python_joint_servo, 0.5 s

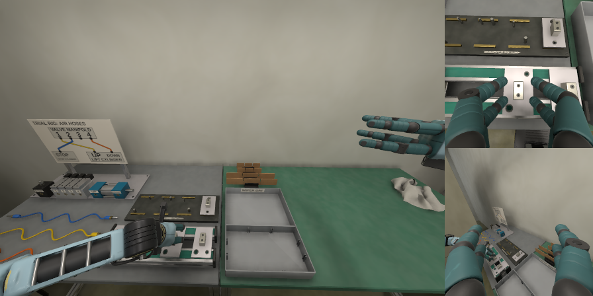R joints 32 46 25 111 -72 80 -102, 466 -290 1386, 57 82 -7, 80 -57 -18, 112, tips 19 -66 131, 19 66 131, -19 66 131, -19 -66 131. L joints 36 65 -59 135 -149 79 -19, 435 216 975, 52 3 -85, 7 -100 0, 35, tips 19 26 131, 19 -26 131, -19 -26 131, -19 26 131. Torso joints 791. Base. Camera 143 6 1515, 86 7 -51, 8 -100 0
right.servo_j([0.551, 0.807, 0.435, 1.932, -1.262, 1.392, -1.781])
right.gripper.move(0.112)
right.move_thumb(0.019, -0.066, 0.131)
right.move_index(0.019, 0.066, 0.131)
right.move_middle(-0.019, 0.066, 0.131)
right.move_ring(-0.019, -0.066, 0.131)
left.servo_j([0.620, 1.127, -1.035, 2.359, -2.595, 1.379, -0.334])
left.gripper.move(0.035)
left.move_thumb(0.019, 0.026, 0.131)
left.move_index(0.019, -0.026, 0.131)
left.move_middle(-0.019, -0.026, 0.131)
left.move_ring(-0.019, 0.026, 0.131)
torso.move(0.791)
base.move(0.000, 0.000, 0.000)

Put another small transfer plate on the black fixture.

left.servo_j([0.567, 1.109, -1.080, 2.301, -2.690, 1.303, -0.324])
left.gripper.move(0.036)
left.move_thumb(0.019, 0.025, 0.131)
left.move_middle(-0.019, -0.027, 0.131)
